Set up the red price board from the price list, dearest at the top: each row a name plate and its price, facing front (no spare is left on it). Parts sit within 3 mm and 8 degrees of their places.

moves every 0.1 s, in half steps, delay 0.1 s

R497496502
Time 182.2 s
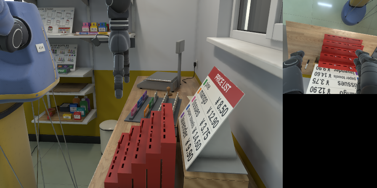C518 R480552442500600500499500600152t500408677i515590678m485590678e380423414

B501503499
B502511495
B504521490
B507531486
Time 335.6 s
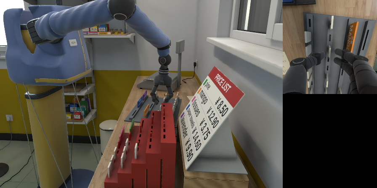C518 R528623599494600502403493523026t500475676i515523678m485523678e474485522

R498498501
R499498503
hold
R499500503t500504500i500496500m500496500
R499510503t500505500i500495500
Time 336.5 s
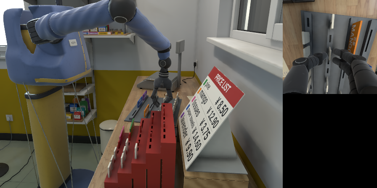C518 R528628598493600502403493523014t500481676i515518678m485518678e475488523

R498508504t500505500i500495500m500496500
R498502504t500505500i500495500m500496500
Rt500505500i500495500m500496500
Rt500499500i500499500m500495500
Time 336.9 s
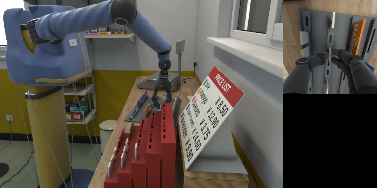C518 R528630598494600502403493523004t500487677i515513678m485514678e475490523

Rt500504498i500496498m500497499
Rt500515493i500488495m500490496
Rt500525487i500482491m500484492
R498496501t500526486i500480491m500482491
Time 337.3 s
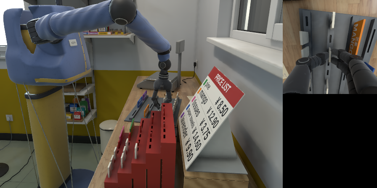C518 R528630599494600502403493523001t500488676i515511678m485512678e475490523

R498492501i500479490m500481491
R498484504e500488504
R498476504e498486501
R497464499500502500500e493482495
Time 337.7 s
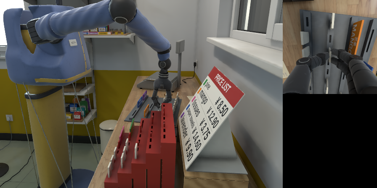C518 R528628599494600502403493523000t500489676i515511678m485511677e475488523

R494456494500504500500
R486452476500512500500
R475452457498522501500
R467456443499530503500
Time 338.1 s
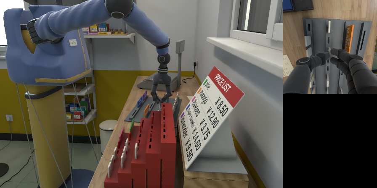C518 R526619595494600502405494530000t500497672i515505675m485506675e471483519

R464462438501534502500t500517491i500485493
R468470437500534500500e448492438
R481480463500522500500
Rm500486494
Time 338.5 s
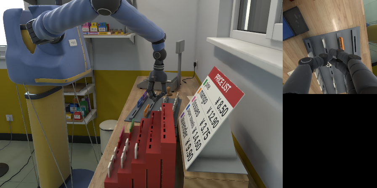C518 R519612581495600504414493551000t500497673i515505676m485506675e460480505

hold
R501500506498500501500
Rt500511494i500489496m500491496
Rt500506497i500494498m500496498
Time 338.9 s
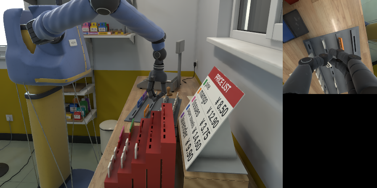C518 R519612581494600504415493553000t500497673i515505676m485505676e459479504

Rt500501499i500498499m500499499
R500498504500502500500t500494501i500504501m500506501
R502500508500506500500t500476504i500520503m500520503
R506504510501510502500t500459504i500536503m500538503
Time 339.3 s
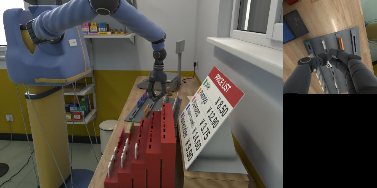C518 R519612581494600504416493554000t500493674i515507677m485509676e459480504

R508508514501514502500t500465502i500538501m500531502
R512510516502522503500t500475499m500524499
R514512517502528503500t500489499
R513514518502532503500i500504499m500506499
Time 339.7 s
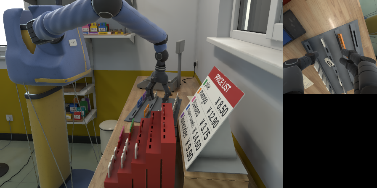C518 R522615584493599507426490566073t500452676i515547679m485546678e462484506

R514514520502534503500
R516512520503534505500
R514514520505534504500t500501500e507528500
R513512518505536504500i500499500
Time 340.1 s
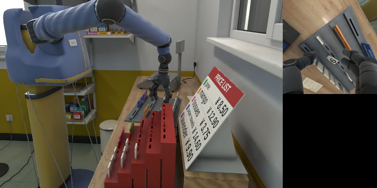C518 R525618588491599510443486581075t500450677i515548678m485548678e464489507

R513512518504536502500
R513512518505534501500
R513512518505534501500
R513512518505536501500
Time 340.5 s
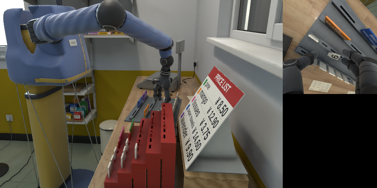C518 R528621591492598516467482593074t500451677i515548678m485548678e464495506

R514512520505536501500
R514514520505534501500e500530496
R514514520505532501500
R513512518505528501500
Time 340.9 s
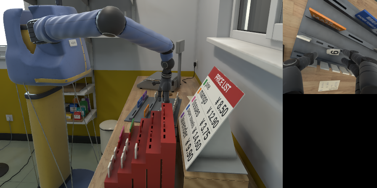C518 R532624595496598521493478597074t500451677i515547678m485548678e464501504

R510510517504522500500
R508506514503516498500
R504504511502512499500
R502502508
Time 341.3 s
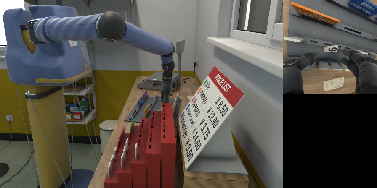C518 R534627598499597525508476597074t500451677i515547678m485548678e464506504

R501500506502504499500
hold
hold
R498504504499502498500
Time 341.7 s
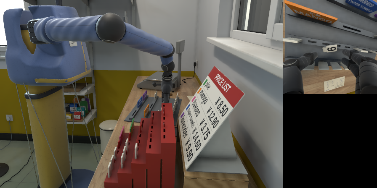C518 R535627598500597526510475596074t500451677i515547678m485548678e464508503

R496514509498504497500
R495520512498504497500
R496520514498504497500
R497522511
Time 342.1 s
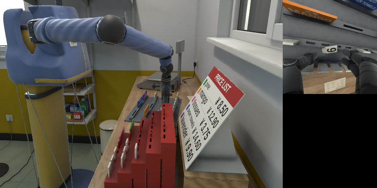C518 R535632600502597524513476596074t500451677i515547678m485548678e465510504

R499522510
R500516507e506508506
R499510505
hold
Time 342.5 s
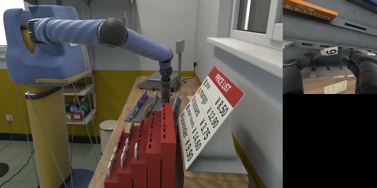C518 R535635601503597524513476596074t500451677i515547678m485548678e466512505

hold
hold
R498500504
R499502505499500498500
R499504505
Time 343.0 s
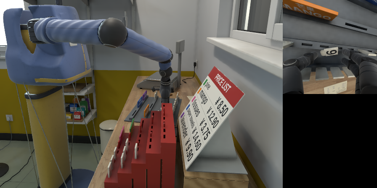C518 R534636601503597524513476596074t500451677i515547678m485548678e466513505

R499504505
R500504504
R498498501
R498496501
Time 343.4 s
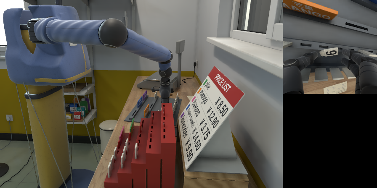C518 R535637602503597523513477596074t500451676i515547678m485548678e466513506

hold
hold
hold
hold
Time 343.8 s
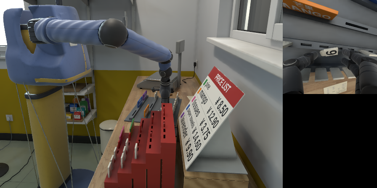C518 R535637602503597524513476596074t500451676i515547678m485548678e466513505

Rt500505500i500495500m500495500
hold
R499498503t500505500i500495500m500495500
Rt500505500i500495500m500495500
Rt500505500i500495500m500495500
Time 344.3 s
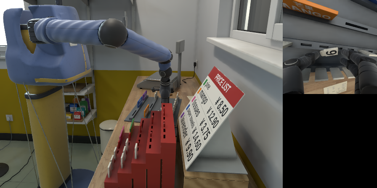C518 R535637602503597524513476596065t500456677i515543678m485544678e466513505

Rt500505500i500495500m500495500
Rt500505500i500495500m500495500
Rt500505500i500494500m500495500
Rt500505500i500494500m500495500
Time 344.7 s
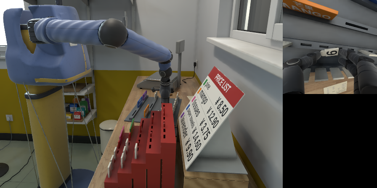C518 R535637602503597524513476596054t500461677i515538678m485538678e466513505

Rt500499500i500499500m500495500
R498498504500502500500t500499500m500495500
R498500504m500495500
Rm500495500
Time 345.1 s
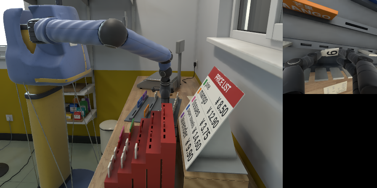C518 R535637602504597524513476596050t500462677i515536679m485532678e466513505

Rm500495500
Rm500495500
R499500503m500495500
Rm500495500
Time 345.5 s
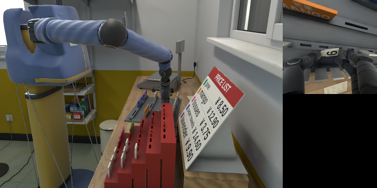C518 R535637602504597524514476596047t500462677i515536679m485527678e466513505

Rm500495500
Rm500495500
Rm500495500
Rm500495500
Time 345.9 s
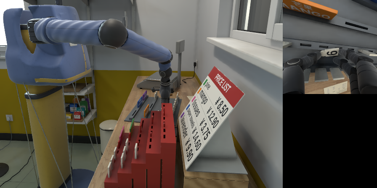C518 R535637602504597524514476596044t500462677i515536679m485521678e466513505

Rm500495500
Rm500495500
Rm500495500
Rm500495500
